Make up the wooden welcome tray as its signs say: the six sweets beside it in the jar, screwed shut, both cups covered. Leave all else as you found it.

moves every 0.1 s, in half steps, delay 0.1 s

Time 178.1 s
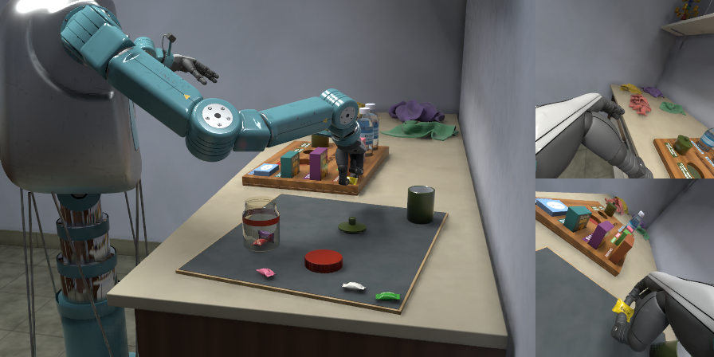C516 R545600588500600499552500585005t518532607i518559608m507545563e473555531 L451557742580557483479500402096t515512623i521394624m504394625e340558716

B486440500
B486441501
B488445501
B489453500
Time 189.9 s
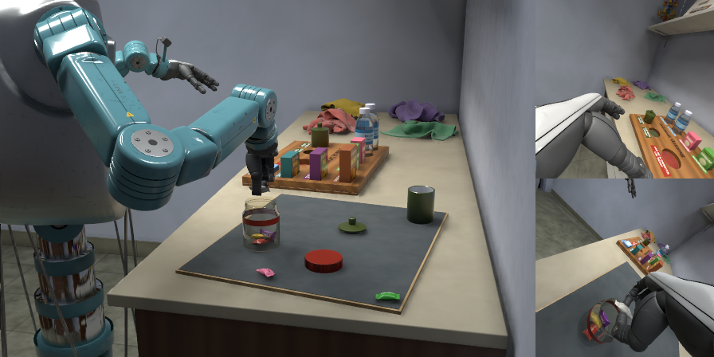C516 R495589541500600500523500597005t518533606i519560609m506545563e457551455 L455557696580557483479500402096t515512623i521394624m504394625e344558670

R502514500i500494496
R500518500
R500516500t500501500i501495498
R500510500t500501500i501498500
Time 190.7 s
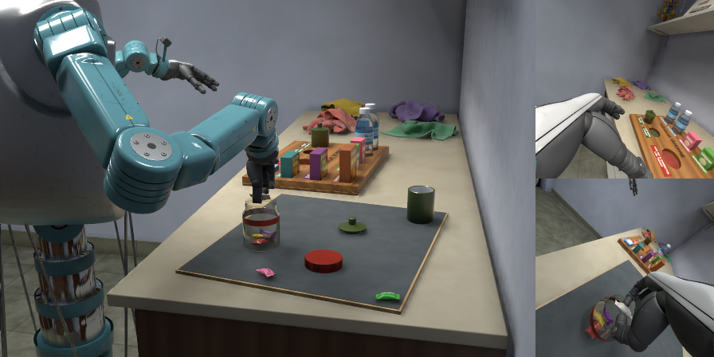C516 R495593540500600500523500597007t518531606i519562609m506545563e456552455 L455557696580557483479500402096t515512623i521394624m504394625e344558670

Rt499494501i499507499m500500502
Rt499491501i499509499m500499506
Rt499494501m500500506
Rt499498499i499503500m500500506
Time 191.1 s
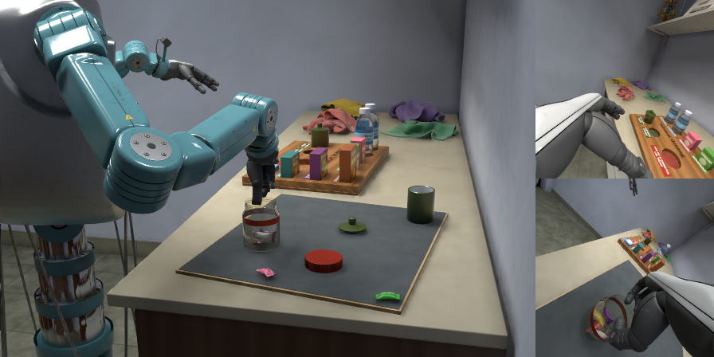C516 R495593540500600500523500597018t517523607i518569608m506544567e456552455 L455557696580557483479500402096t515512623i521394624m504394625e344558670

R500498500t500500499m500500505
R500488498500504500500m500499504
R501476496500508500500t500499500i500501500
R503474483498512500500
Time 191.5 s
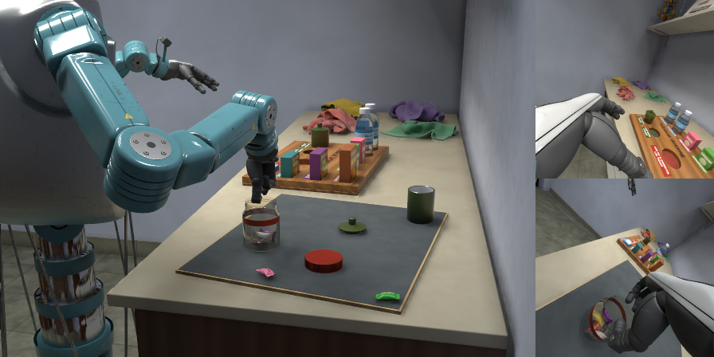C516 R495591540500600500525500597020t517523606i517571608m506543573e456552455 L455557696580557483479500402096t515512623i521394624m504394625e344558670

R503480471498518500500m500500501
R505494457500526500500
R505504450500530500500
R505512446500534500500
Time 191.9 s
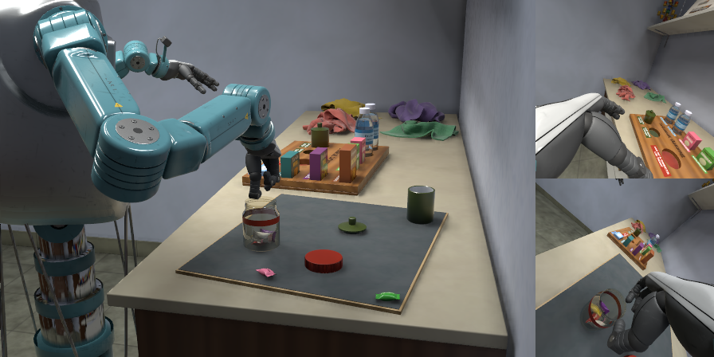C516 R496588533500600500539500592021t517522607i517572608m506543574e454546450 L455557696580557483479500402096t515512623i521394624m504394625e344558670

R505516448500536500500
R505518450500536500500
R506518452500536500500
R505520450500536500500
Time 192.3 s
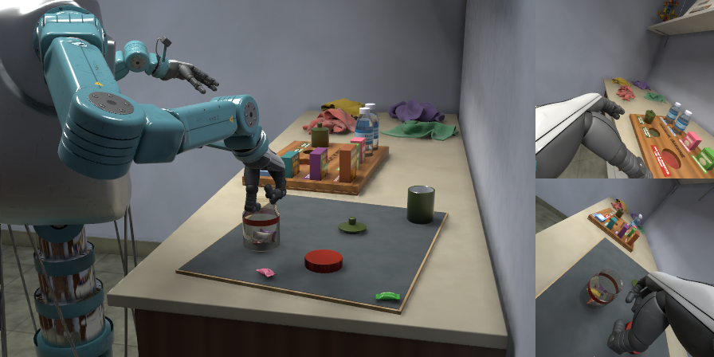C516 R497591522500600500562500579021t517522607i517572608m506543574e447536442 L455557696580557483479500402096t515512623i521394624m504394625e344558670

R507522448500536500500e480458481
R507524446500536500500e477472486
R506528444500534500500
R506538440500526500500
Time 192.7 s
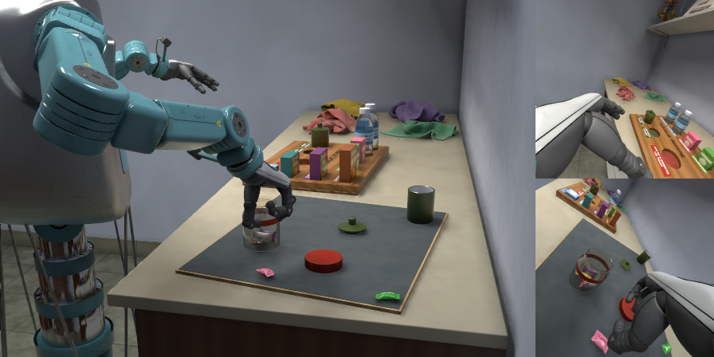C516 R499596512500600500580500560021t517522607i517572608m506543574e443528438 L455557696580557483479500402096t515512623i521394624m504394625e344558670

R505548438498516500500
R502546455498508500500
R500536476
R501520492
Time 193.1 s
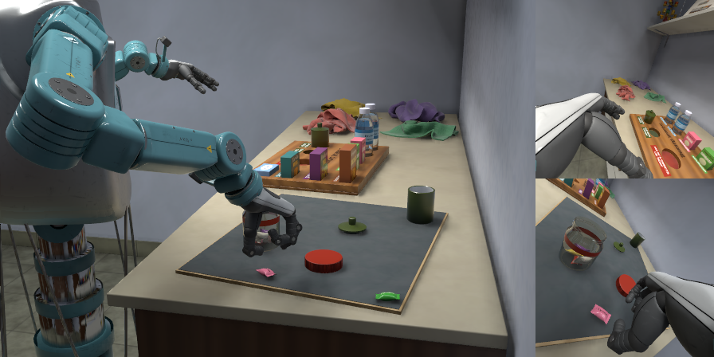C516 R500605501500600500586500551021t517522607i517572608m506543574e435531436 L455557696580557483479500402096t515512623i521394624m504394625e344558670

hold
R500502500
hold
R498502502
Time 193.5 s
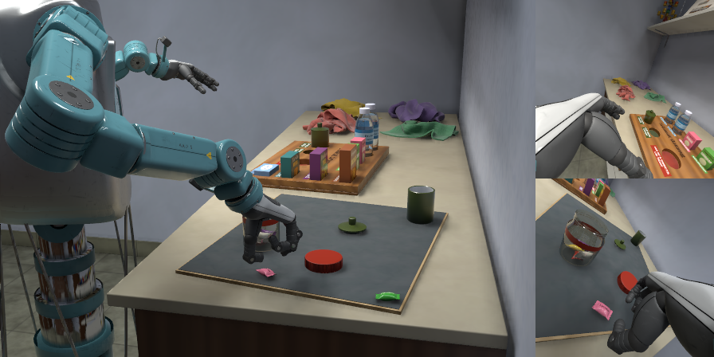C516 R500607500500600500586500551021t517522607i517572608m506543574e435532436 L455557696580557483479500402096t515512623i521394624m504394625e344558670

R495512509500496500500
R491524518500492500500
R490536522500490500500
R489540520500492500500
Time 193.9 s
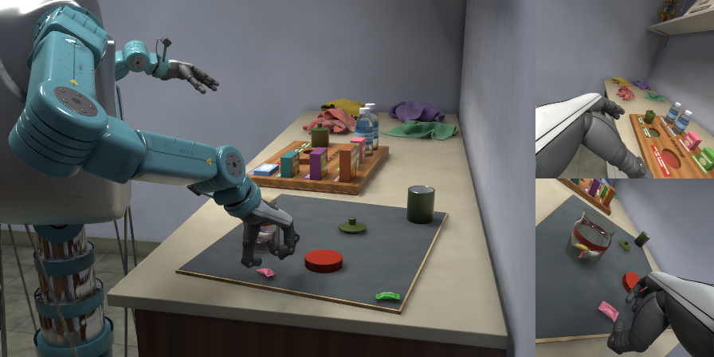C516 R498610503500600500584500554021t517522607i517572608m506543574e435534437 L455557696580557483479500402096t515512623i521394624m504394625e344558670

R494536513500494500500
R497528505
hold
R500504500
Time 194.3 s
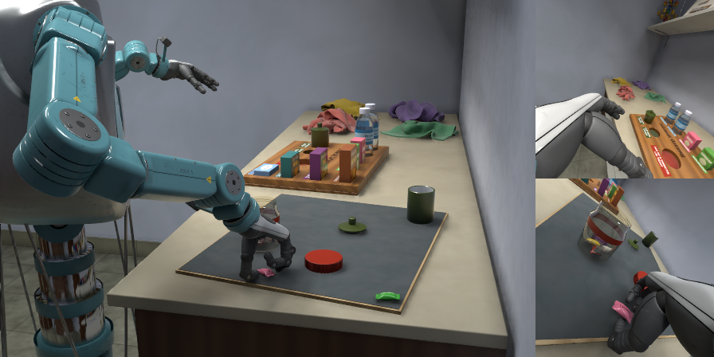C516 R497617505500600500582500557021t517522607i517572608m506543574e435541439 L455557696580557483479500402096t515512623i521394624m504394625e344558670

hold
Rt500505500i500495500
hold
Ri500495500
Ri501495500
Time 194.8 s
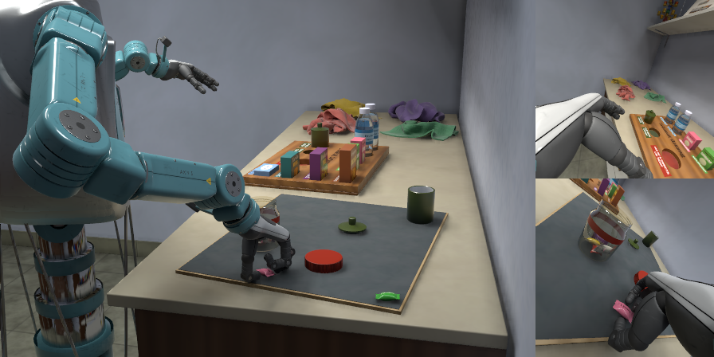C516 R497617505500600500582500557016t517525607i517568608m506543574e435541440 L455557696580557483479500402096t515512623i521394624m504394625e344558670

Rt501502500i501495500
Rt501502500i501495500
Rt500503500i500495500
Rt500503500i500495500
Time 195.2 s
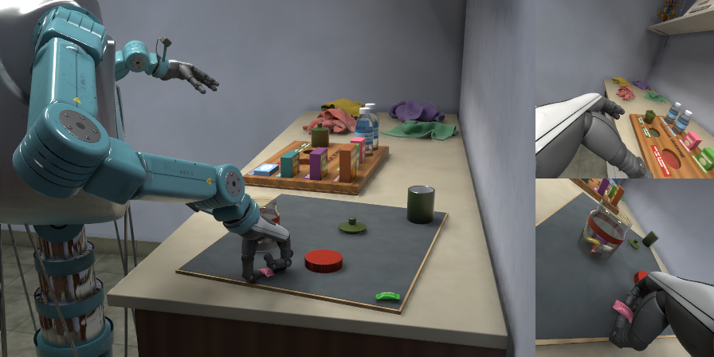C516 R497617505500600500582500557010t518528607i518563608m506543574e435541440 L455557696580557483479500402096t515512623i521394624m504394625e344558670

Rt500500499i500499499
Rt500501498i500498498m500500498
Rt501503498i501496497m500500497
Ri501497498m500500497
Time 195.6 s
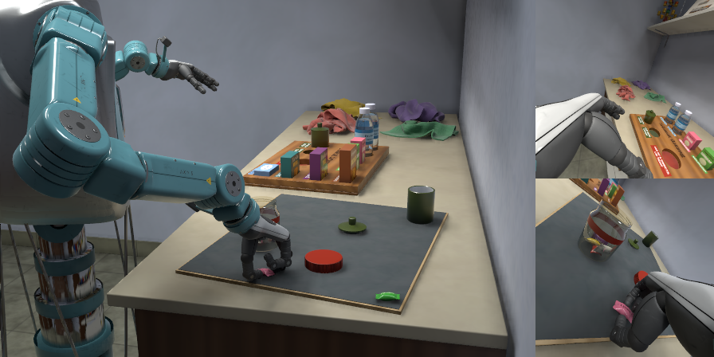C516 R497617505500600500582500557009t517529606i518561608m506543574e435541440 L455557696580557483479500402096t515512623i521394624m504394625e344558670

R500496500t500503499i501496498m500500497
R500486500i501495498m500500497
R500478500m500500497
R500474500m500500497
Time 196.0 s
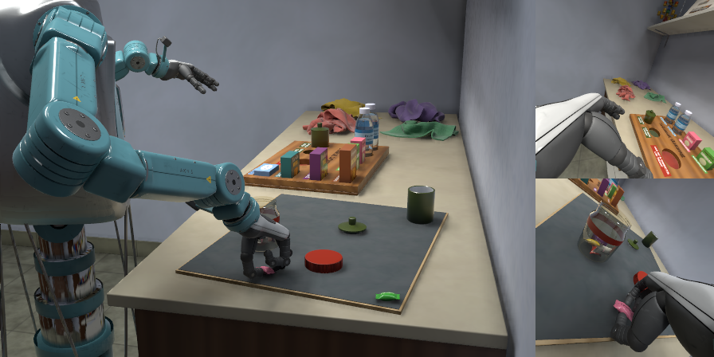C516 R497616505500600500582500557006t518531605i518561607m506543570e435540439 L455557696580557483479500402096t515512623i521394624m504394625e344558670

R500478500
Rm500500497
hold
Rm500500497
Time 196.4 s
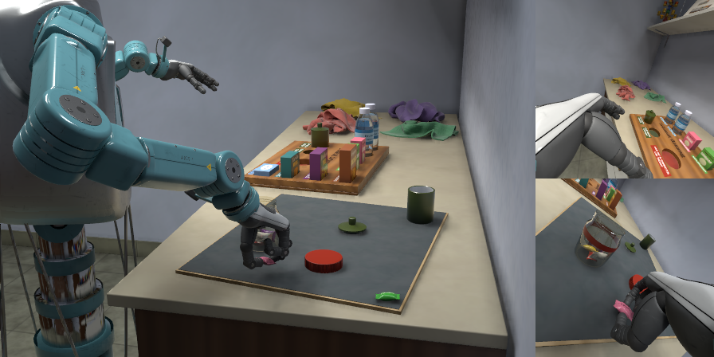C516 R497612505500600500582500557006t518531605i518561608m506543566e436536438 L455557696580557483479500402096t515512623i521394624m504394625e344558670

hold
Re494508501
Rm500502499e474530505
Re460552513
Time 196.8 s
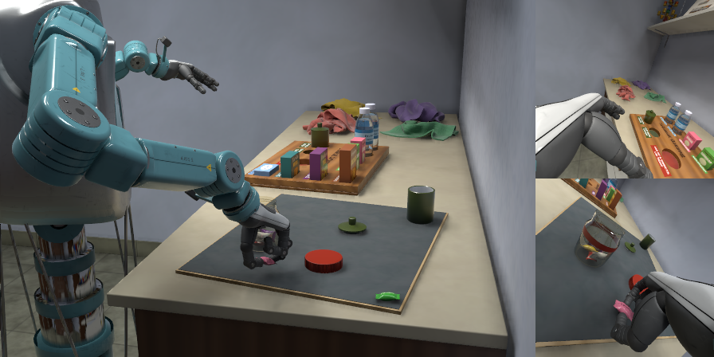C516 R497612505500600500582500557006t518531605i518561608m506544563e436537438 L455557696580557483479500402096t515512623i521394624m504394625e344558670

Re452562519
R500500500e454564524
Re453566533
Re454568541
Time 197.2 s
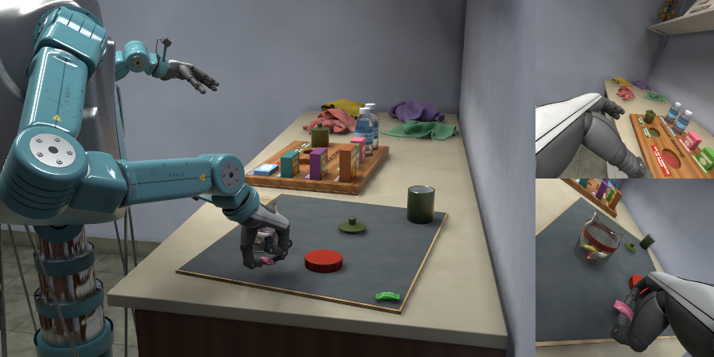C516 R497612505500600500582500557007t518531605i518561608m506545563e427549442 L455557696580557483479500402096t515512623i521394624m504394625e344558670

Re457568546
Re463566553
Re467560555
hold
